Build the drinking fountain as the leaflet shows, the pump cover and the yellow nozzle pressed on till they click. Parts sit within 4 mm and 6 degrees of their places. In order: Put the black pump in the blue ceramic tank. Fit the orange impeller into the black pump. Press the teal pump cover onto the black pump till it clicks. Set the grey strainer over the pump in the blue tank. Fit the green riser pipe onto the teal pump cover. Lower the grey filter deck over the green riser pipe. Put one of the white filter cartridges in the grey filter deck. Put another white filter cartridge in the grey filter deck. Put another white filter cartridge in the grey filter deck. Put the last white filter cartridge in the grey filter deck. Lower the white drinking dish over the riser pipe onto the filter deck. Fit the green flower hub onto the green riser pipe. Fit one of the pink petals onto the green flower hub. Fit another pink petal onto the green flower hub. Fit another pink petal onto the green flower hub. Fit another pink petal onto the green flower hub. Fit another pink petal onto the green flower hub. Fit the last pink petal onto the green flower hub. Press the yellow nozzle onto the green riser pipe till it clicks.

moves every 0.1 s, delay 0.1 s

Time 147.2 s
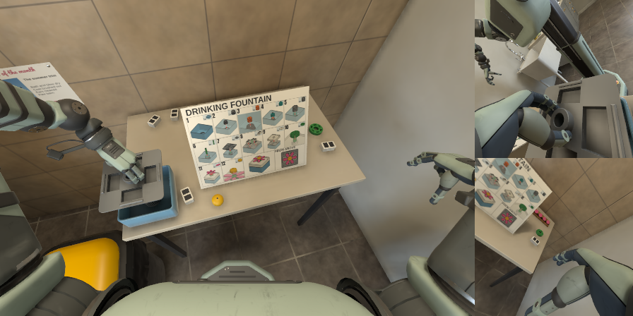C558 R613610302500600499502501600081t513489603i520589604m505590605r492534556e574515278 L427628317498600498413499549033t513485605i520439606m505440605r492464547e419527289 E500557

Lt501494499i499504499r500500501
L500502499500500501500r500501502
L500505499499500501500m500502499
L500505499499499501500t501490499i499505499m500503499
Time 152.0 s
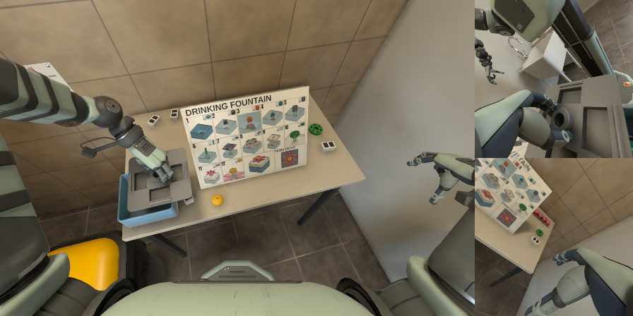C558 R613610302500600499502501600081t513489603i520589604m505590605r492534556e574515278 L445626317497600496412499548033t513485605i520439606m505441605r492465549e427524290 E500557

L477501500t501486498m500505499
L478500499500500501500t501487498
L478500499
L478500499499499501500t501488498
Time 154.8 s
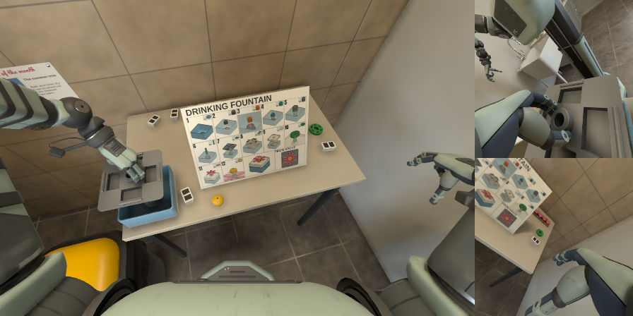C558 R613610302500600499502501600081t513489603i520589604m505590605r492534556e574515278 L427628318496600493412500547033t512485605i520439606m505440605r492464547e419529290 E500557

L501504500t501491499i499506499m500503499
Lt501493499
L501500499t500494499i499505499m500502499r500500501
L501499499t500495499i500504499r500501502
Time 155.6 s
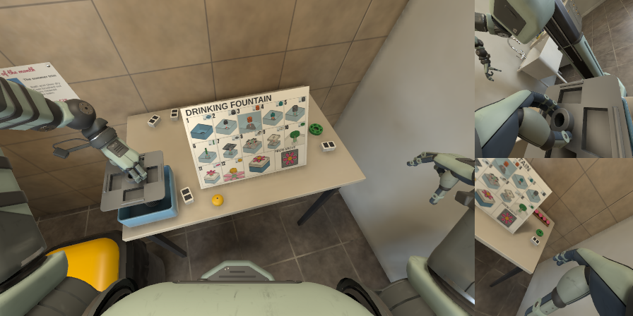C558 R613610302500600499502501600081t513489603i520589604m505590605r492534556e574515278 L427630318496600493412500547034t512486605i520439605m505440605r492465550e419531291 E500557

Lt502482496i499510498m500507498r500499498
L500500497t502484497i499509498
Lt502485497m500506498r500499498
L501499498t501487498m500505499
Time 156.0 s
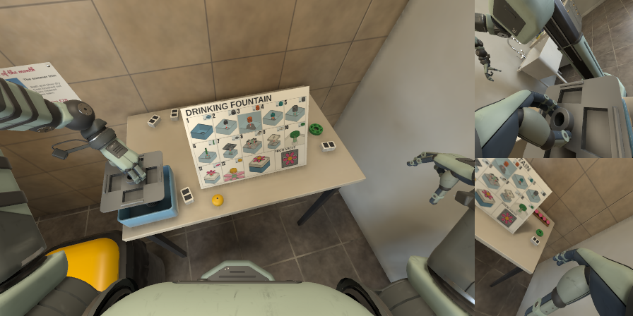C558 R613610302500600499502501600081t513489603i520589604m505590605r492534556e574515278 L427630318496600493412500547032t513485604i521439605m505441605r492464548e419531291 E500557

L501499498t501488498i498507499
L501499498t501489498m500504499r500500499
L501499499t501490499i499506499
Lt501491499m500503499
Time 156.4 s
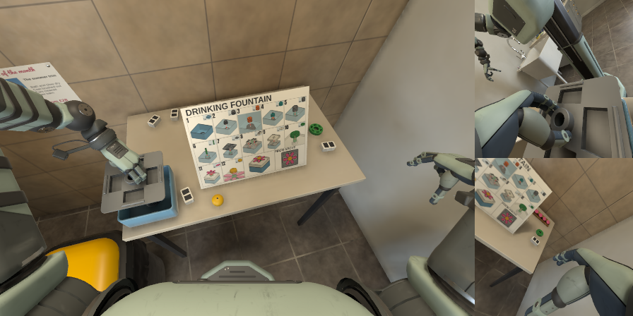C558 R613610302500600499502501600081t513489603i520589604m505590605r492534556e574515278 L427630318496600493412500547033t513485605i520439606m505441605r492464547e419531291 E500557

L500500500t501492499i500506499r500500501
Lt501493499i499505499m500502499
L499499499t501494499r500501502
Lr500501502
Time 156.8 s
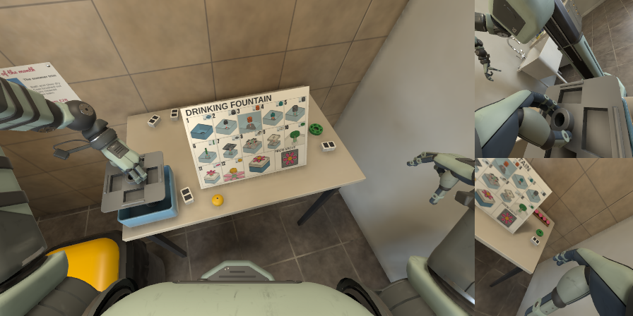C558 R613610302500600499502501600081t513489603i520589604m505590605r492534556e574515278 L427631318496600493412500547033t513485605i520439606m505440605r492464548e419531291 E500557

Lt501491499
Lt502487498i499507499m500504499
Lt502483497i499509498m500506499r500499499
L501500499500500501500t502484497r500499498
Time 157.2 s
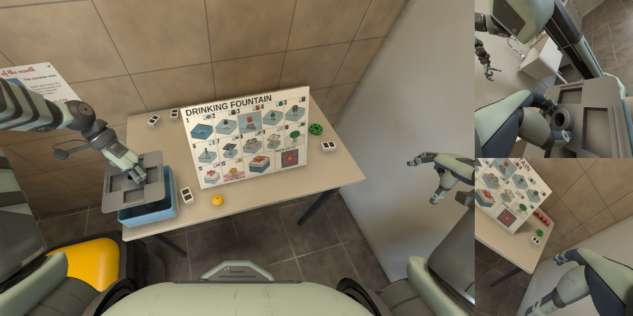C558 R613610302500600499502501600081t513489603i520589604m505590605r492534556e574515278 L427631318496600493412500547033t513485605i520439606m505441605r492465549e419531291 E500557

Lt501486497i499509498
L500501499499499501500t501489498i499507499m500504499
L500502499t501491499i499506499m500503499
L500504499500500500500t501492499i500505499m500502499
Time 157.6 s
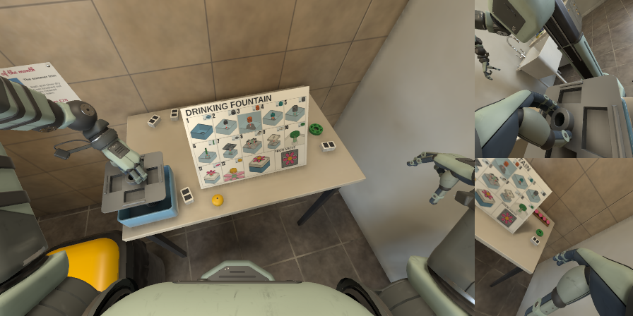C558 R613610302500600499502501600081t513489603i520589604m505590605r492534556e574515278 L427631318495600492411499546033t513485605i520439606m505441606r492464547e419531292 E500557

L500505499t501493499r500500501
L500505499t500494499i500505499r500501501
L500505499i499505499r500501502
L500505498t501491499
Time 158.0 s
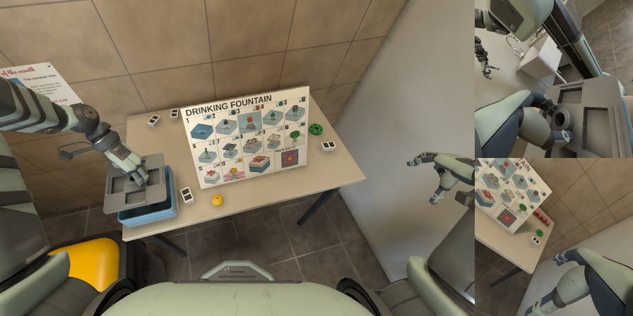C558 R613610302500600499502501600081t513489603i520589604m505590605r492534556e574515278 L427634318495600492411499546034t513486605i520439606m505441605r492464548e419533293 E500557

Lt501488498i499507499m500504499r500499500
Lt501485498i499508499m500505499r500499499
Lr500499498
Lt501488498
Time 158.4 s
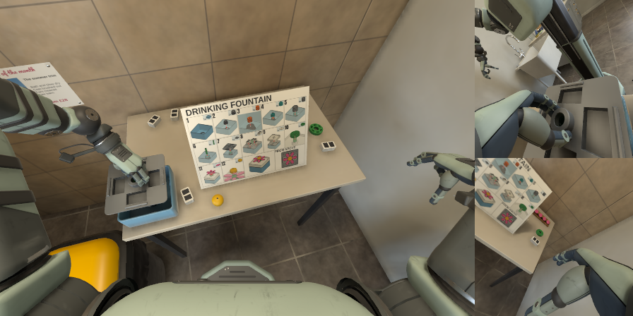C558 R613610302500600499502501600081t513489603i520589604m505590605r492534556e574515278 L427635318495600492411499546033t513485605i520439606m505441605r492464549e419534294 E500557

Lt501491499i499507499m500504499
Lt501493499i499506499m500503499
L500505499t501495499i499504499m500502499r500501501
L499516499t501496499m500501499r500501502
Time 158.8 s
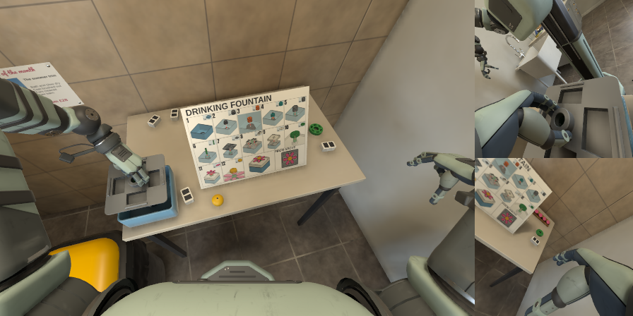C558 R613610302500600499502501600081t513489603i520589604m505590605r492534556e574515278 L427635318495600492411499546033t513485605i520439606m505441605r492464547e419534294 E500557

L499523499501500499500t500496499r500501503
L499526499t500493499r500501503
L499522498501499499500t501489499i500505499m500503500
L500515498t502483497i499508498m500506499r500501500
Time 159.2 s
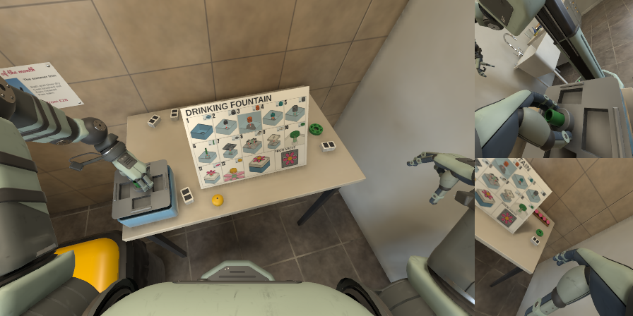C558 R613610302500600499502501600081t513489603i520589604m505590605r492534556e574515278 L427646318496600492411500546034t512486605i520439606m505440605r492465551e418541297 E500557

L500509499t502479495i499511497m500509497r500499498
L500507498t502483497i499510498m500508498r500500498
L500506499t501487497i499509498m500506498r500499498
L500506499t501489498i499507499m500504499r500499498
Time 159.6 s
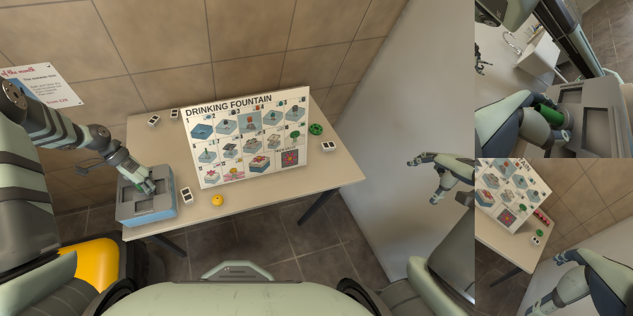C558 R613610302500600499502501600081t513489603i520589604m505590605r492534556e574515278 L427650318497600493411500546032t513484605i520439605m505441605r492465549e418545299 E500557

L500505499t501492499i499506499m500503499
Lt501493499i499505499m500502499
Lr500500501
Lt501491499i499506499m500503499
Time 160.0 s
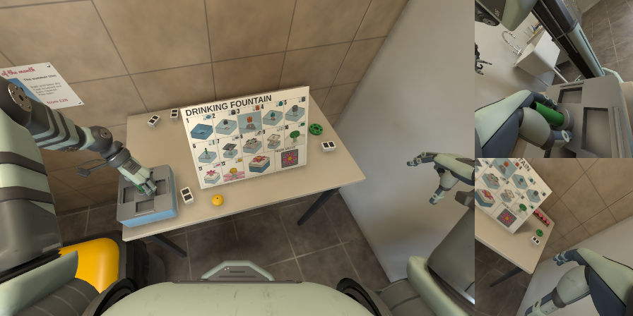C558 R613610302500600499502501600081t513489603i520589604m505590605r492534556e574515278 L427652318497600493411500546033t513485605i520439605m505441605r492464547e417547300 E500557

Lt502487498i499507499m500505499
L499501499t501493499i500504499m500502499r500500499
Lt500501500i500499500m500499500r500500499
hold
Lt500501500m500499500
Lt500501500i500499500m500499500
Lt500501500m500498500
Lt500505500i500494500m500493501
Lt500507500i500492500m500487501r500501504
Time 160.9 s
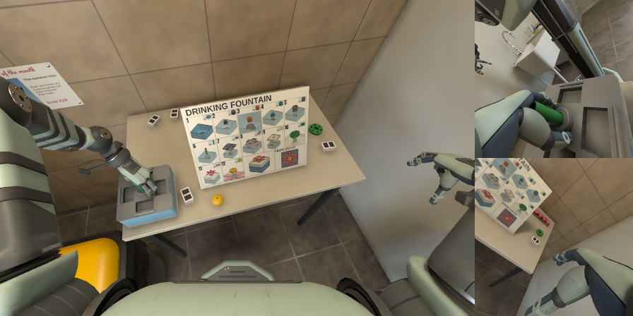C558 R613610302500600499502501600081t513489603i520589604m505590605r492534556e574515278 L427652318497600493411500546037t512487605i520437605m505439604r492464548e417547300 E500557

Lt500510500i500488500m500481501
Lt500510500i500489500m500477500r500501505
Lt500511500i500489500m500476499r500501504
Lt500507500m500481498r500501504
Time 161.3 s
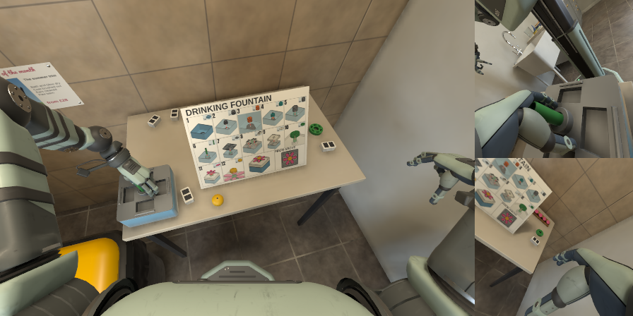C558 R613610302500600499502501600081t513489603i520589604m505590605r492534556e574515278 L426652318497600493411500546064t512498605i520424606m505420605r492465552e417547300 E500557

Lt500503500m500497500
Lt500498500i499500500
Lt501488501i499506501m500509502r500500499
Lt501478501i499511501m500513501r500500497
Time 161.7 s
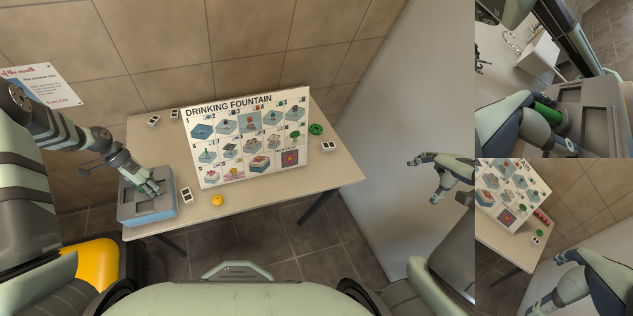C558 R613610302500600499502501600081t513489603i520589604m505590605r492534556e574515278 L427652318497600493411500546074t512502605i520419606m505412605r492466555e417547300 E500557

L500499499t501474499i499513500m500515500
Lt501485499i500506500m500509499
Lt500496499i500502499m500504500r500500498
Lt500492497i501509498m500512499r500500498
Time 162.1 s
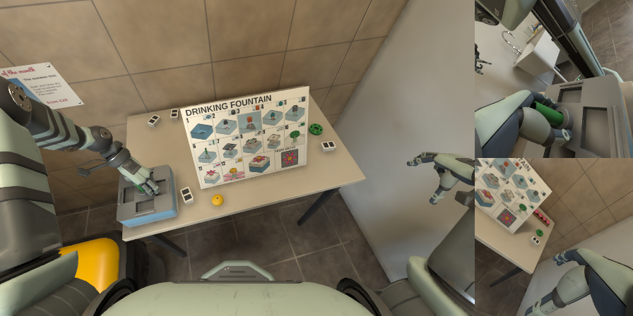C558 R613610302500600499502501600081t513489603i520589604m505590605r492534556e574515278 L426652318496600493411500546044t513484605i519431606m505424605r492466552e417547300 E500557

Lt500496499i500508499m500509500r500500498
L500499499t500497499i500505500m500507500r500500498
L500492499t500499499m500501500r500499498
L501481499502500500500t500500499i500501500m500498501r500499499e498484492
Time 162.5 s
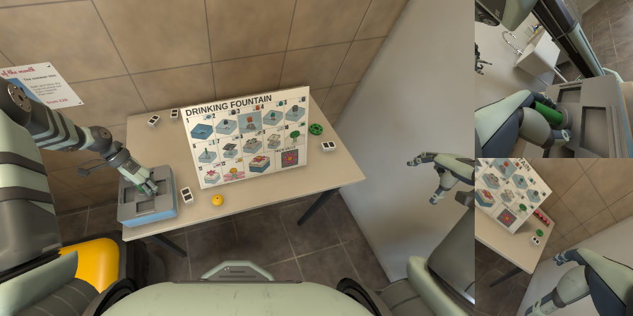C558 R613610302500600499502501600081t513489603i520589604m505590605r492534556e574515278 L427652318497600493411500546037t513484604i519435605m505432605r492466550e417547300 E500557

L501468498503500499500t500499500i500503500m500501501r500499501
L500455497503500498500t500512501i500484500m500488500r500500502
L504453498503503498500t500507501i501495500m500501500r500501505
L512459500503508499500t500508500i500494499m500498499
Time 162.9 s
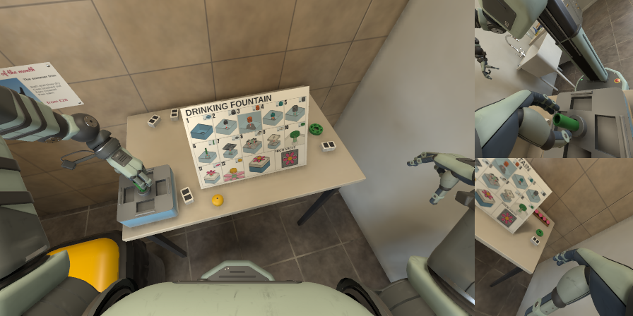C558 R613610302500600499502501600081t513489603i520589604m505590605r492534556e574515278 L427636318499600497411500546047t513488605i520429606m505427606r492465551e417535294 E500557

L521476501503512499500t500507500i500498499m500499500r500501504
L528500501501516499500t500509500i500492500m500493500r500500502
L530518502500519499500t500511500i500490500m500490500
L531525502500519500500
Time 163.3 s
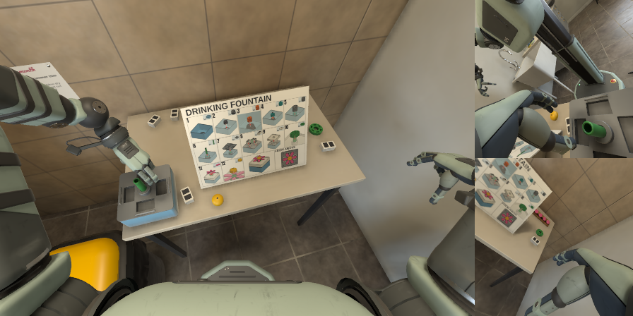C558 R613610302500600499502501600081t513489603i520589604m505590605r492534556e574515279 L437630318500600500423500563061t513497605i520424606m505424605r492466555e424528292 E500557

L531527501500519500500m500496500
L532529501500519500500t500501500
L529532500501517500500
L524537500501515500500
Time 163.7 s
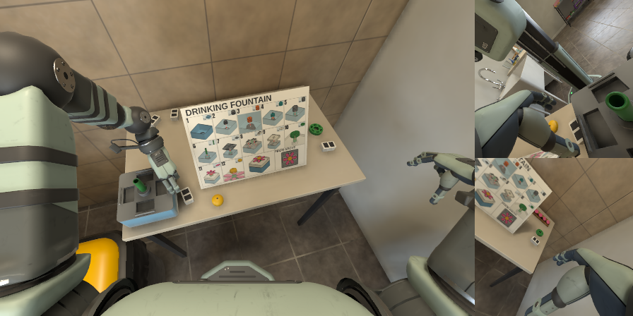C558 R613610302500600499502501600081t513489603i520589604m505590605r492534556e574515278 L450643319500600500444500583072t513503605i520419605m505418605r492466555e439537301 E500557

L516537500500511500500
L507530500
L501519499
L499507499501500499500
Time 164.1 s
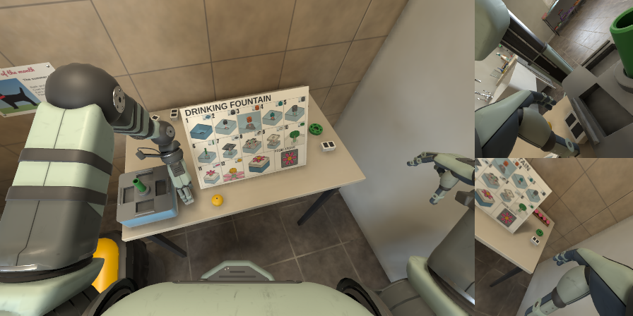C558 R613610302500600499502501600081t513489603i520589604m505590605r492534556e574515278 L456657319500600500455500589072t513503605i520419605m505418605r492466555e447550307 E500557

hold
L499499499
hold
L499506499
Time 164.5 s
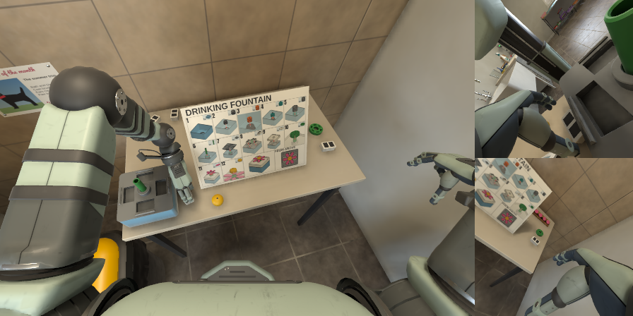C558 R613610302500600499502501600081t513489603i520589604m505590605r492534556e574515278 L456658319501600500455500589072t513503605i520419605m505418605r492466555e447551308 E500557

L500516498
L500522497500499499500
L500523497
L500517498
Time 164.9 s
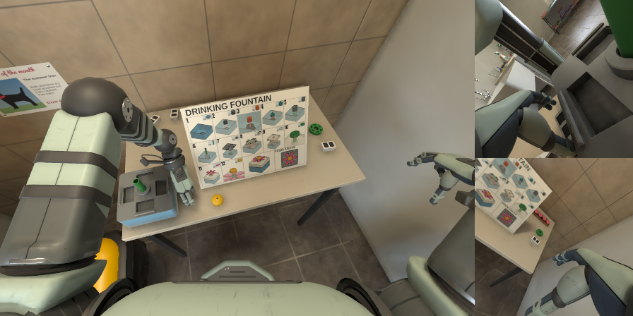C558 R613610302500600499502501600081t513489603i520589604m505590605r492534556e574515278 L457666319501600500454501589072t513503605i520419605m505418605r492466555e446556309 E500557

L500507499
L500501499
hold
hold
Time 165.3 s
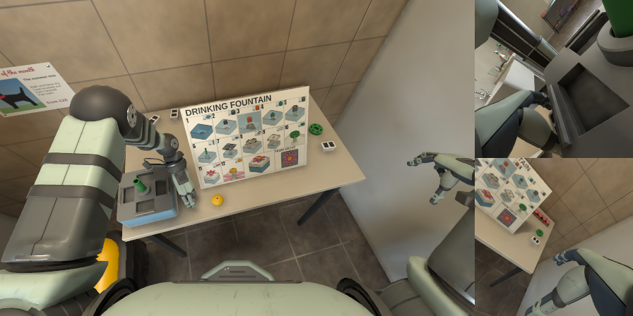C558 R613610302500600499502501600081t513489603i520589604m505590605r492534556e574515278 L457669319501600500454501589072t513503605i520419605m505418605r492466555e446561310 E500557

Lt500497500i500504500m500503500
Lt500494500i500507500m500507500
Lt500491500i500510500m500510500
Lt500490500i500505500m500510500
Lt500497500i500505500m500505500
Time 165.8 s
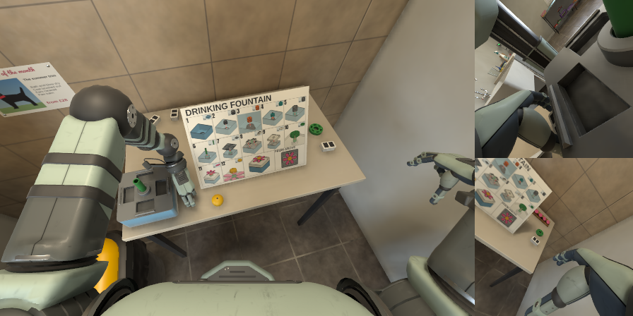C558 R613610302500600499502501600081t513489603i520589604m505590605r492534556e574515278 L457669319501600500454501589060t513498605i520425605m505424605r492466555e446561310 E500557

Lt500497500i500503500m500503500
Li500502500
Lt500490499i500504500m500505499r500500498
Lt501483499i500507500m500508499
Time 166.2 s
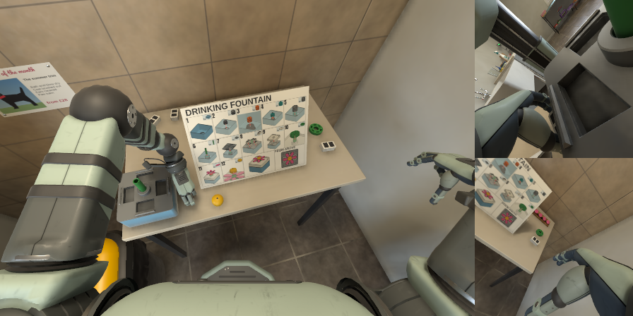C558 R613610302500600499502501600081t513489603i520589604m505590605r492534556e574515278 L457669319501600500454500589053t513494605i520429605m505429605r492466555e446561310 E500557

Li499508500r500500497
L499493499t501482498i499510499m500510498
L499483499r500500498
L500471499m500510498r500500498
